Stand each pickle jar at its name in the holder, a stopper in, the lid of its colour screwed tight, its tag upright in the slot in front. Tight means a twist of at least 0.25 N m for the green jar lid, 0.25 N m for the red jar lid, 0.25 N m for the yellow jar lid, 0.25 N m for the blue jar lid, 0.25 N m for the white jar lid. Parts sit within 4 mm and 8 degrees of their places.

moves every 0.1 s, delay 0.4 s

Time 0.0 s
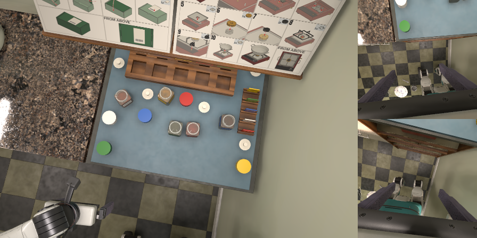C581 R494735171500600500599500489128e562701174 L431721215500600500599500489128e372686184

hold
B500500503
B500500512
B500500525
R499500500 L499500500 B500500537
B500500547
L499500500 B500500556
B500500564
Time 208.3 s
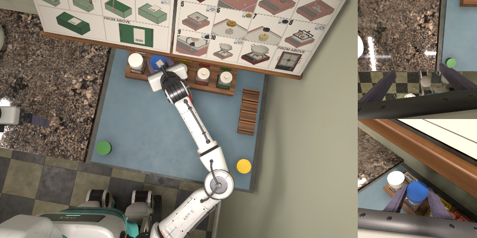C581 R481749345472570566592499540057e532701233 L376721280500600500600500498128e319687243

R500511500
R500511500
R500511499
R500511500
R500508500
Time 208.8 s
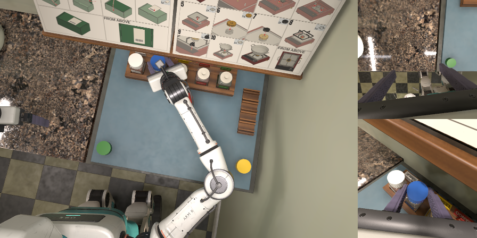C581 R481752345472570566592499540057e532703233 L376721280500600500600500498128e319687243

R500504500
R500502500500504500500
R501502500500510500500
R501503500499518500500
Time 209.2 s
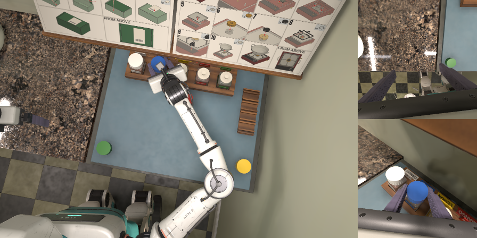C581 R481757345472570566592499540057e532704233 L376721280500600500600500498128e319687243

R501503500499525500500e488493510
R502503500499530500500
R502503500499533500500
R502502500499534500500
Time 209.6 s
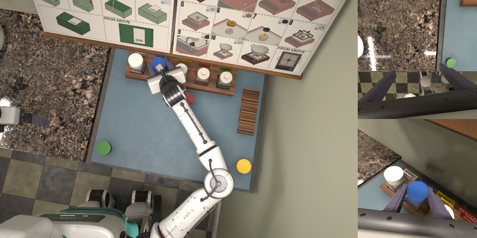C581 R481757345479569569595500530057e531702234 L376721280500600500600500498128e319687243

R502502500500535500500e458493526
R503502499500535500500
R503502499500535500500
R502502499500534501500
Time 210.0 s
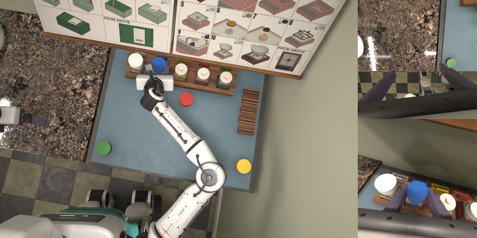C581 R482757345512570571599499484057e520699242 L376721280500600500600500498128e319687243

R502502498500532500500
R500502498500524500500
R500502498500515500500
R500502499500508500500
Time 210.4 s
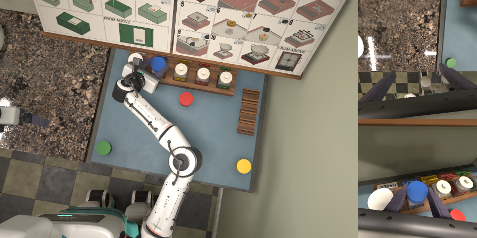C581 R484757345549570552573499432057e498700253 L375721280500600500600500498128e319686243

hold
hold
R499502500500500501515
R499502500500500501512
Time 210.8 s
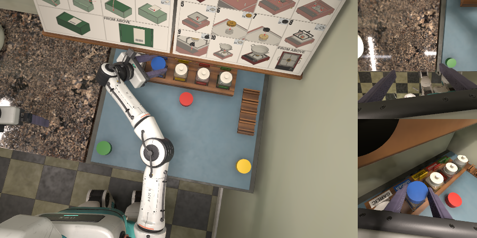C581 R484757344561569538553499415057e483704256 L376721280500600500600500498128e319686243

R499502500
hold
hold
hold
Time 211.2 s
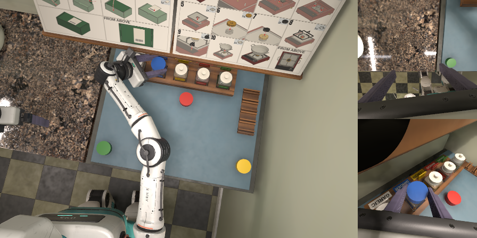C581 R484757344562569537552500415057e483704256 L376721280500600500600500498128e319686243

hold
hold
R500499501500495500500e509493498
R500499501500489500500
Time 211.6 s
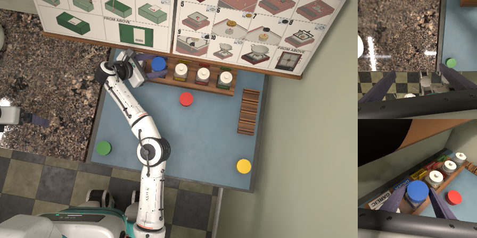C581 R484757344561570537552500415069e483704256 L376721280500600500600500498128e319686243

R500499501500480500500
R499500502500472500500
R499500502500468501500
R497500501499467501500e552494477
R496500501500466500500
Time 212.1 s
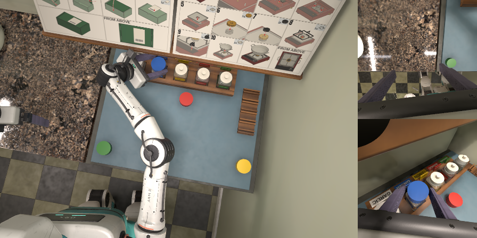C581 R484757345556570544562500422069e493700254 L375721280500600500600500498128e319687243

R497501501500465500500
R498501501499465501500e539507474
R497501500499466501500
R497500500500469500500
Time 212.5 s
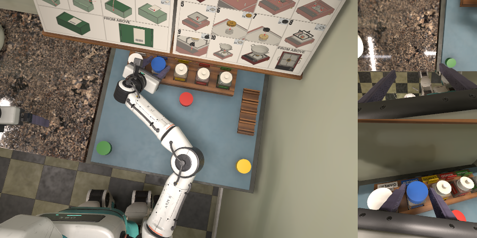C581 R483757345529570566592500460069e516698245 L376721280500600500600500498128e319686243

R498500500500471500500
R498500500500472500500
R499500500501472500500
R498500499501474500500
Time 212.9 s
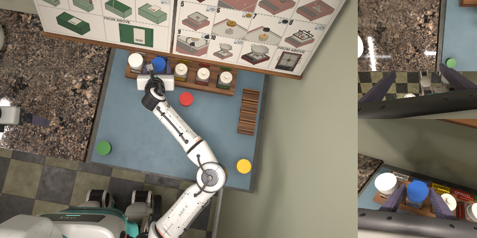C581 R482757345492570571599500511069e530702235 L376721280500600500600500498128e319687243

R498500499500481500500
R497500499500488500500
hold
hold
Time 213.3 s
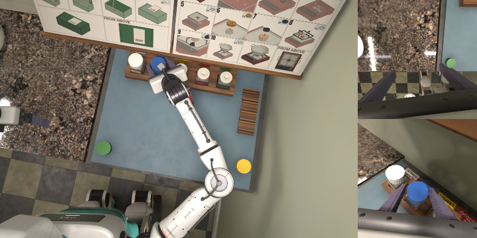C581 R481757345464570562586500551069e533710234 L376721280500600500600500498128e319687243

hold
R500500500500500500460
R501500500500500500460
R501500500500500500460
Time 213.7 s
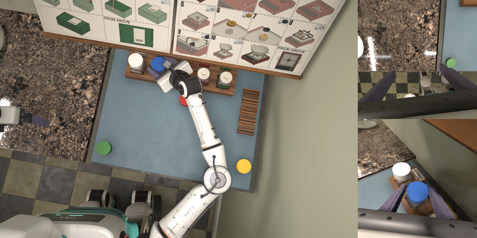C581 R480757345454570556578501563069e531712235 L376721280500600500600500498128e319687243

hold
R500500500500500500460
R499500500500500500490
R500500500500502500490
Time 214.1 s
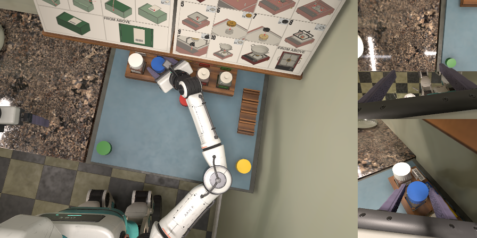C581 R480757345454570556578500563068e532712235 L376721280500600500600500498128e319687243

R500501500501506499490
R501502500501513499500
R502502501500520499500
R503503501499525500500
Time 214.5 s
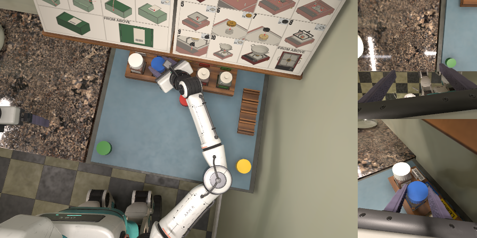C581 R481757345455570556578501562057e532712235 L376721280500600500600500498128e319687243

R503503501499528500500e494489504
R503503500499529500500e490496509
R503503500499530500500
R503503500499533500500
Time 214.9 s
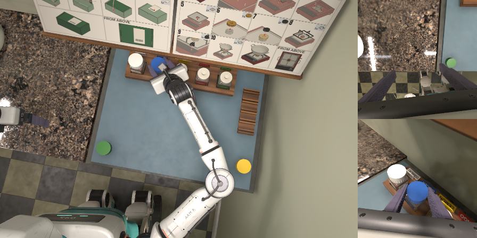C581 R481757345477569568595500533057e533706233 L375721280500600500600500498128e319687243

R503503500499535500500
R503502499499535500500
R504502499500535500500
R503502498500535500500
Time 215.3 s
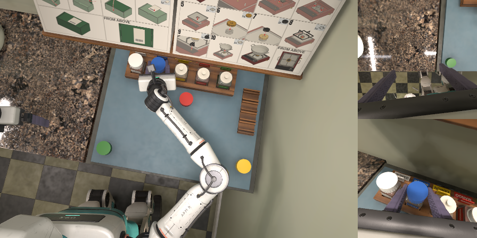C581 R482757345506569572600500492057e526704239 L376721280500600500600500498128e319687243

R503502498500534500500e445501522
R502502498500531500500
R501502498500524500500
R501502498500516500500
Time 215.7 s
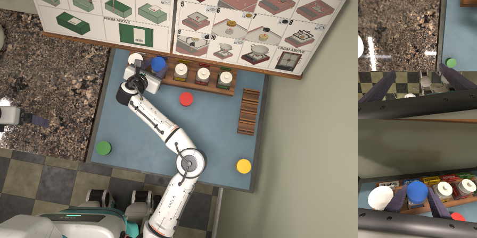C581 R483757345542569559581500442057e506703251 L376721280500600500600500498128e319687243

R500502498500508500500
R500502499500503500500
hold
hold
